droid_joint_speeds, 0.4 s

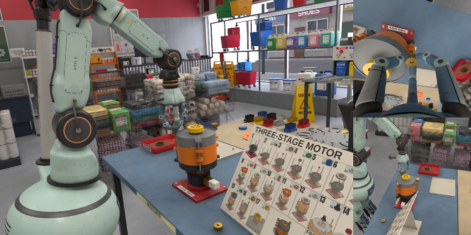R joints 2 -3 126 1 50 -74, 331 -8 1042, 0 0 -100, 31 95 0, 20, tips 0 -18 146, 15 8 146, -15 11 146. Torso joints 273. Base. Camera -186 -898 1327, 50 83 -24, 85 -53 -8

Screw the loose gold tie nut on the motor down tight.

[0.00, 0.00, 0.00, 0.00, 0.00, 2.16, 0.96, 0.000, 0.000, 0.000, 0.000, 0.003, 0.001, -0.002, -0.004, 0.000, 0.000, 0.000, 0.000, 0.000]
